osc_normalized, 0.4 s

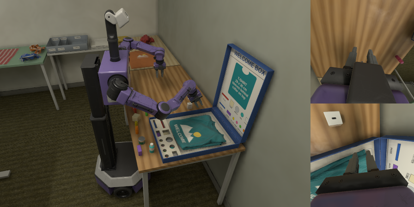R 643 -23 109, 47 8 -88, 87 15 48, 25. L 372 321 182, 0 0 -100, -99 -16 0, 33. Base. Camera 212 -1259 1056, 6 80 -59, 100 -8 0

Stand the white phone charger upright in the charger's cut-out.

[-0.049, 0.073, 0.088, 0.000, 0.000, 0.000, 0.46, 0.000, 0.000, 0.000, 0.000, 0.000, 0.000, 0.29, 0.000, 0.000, 0.000]
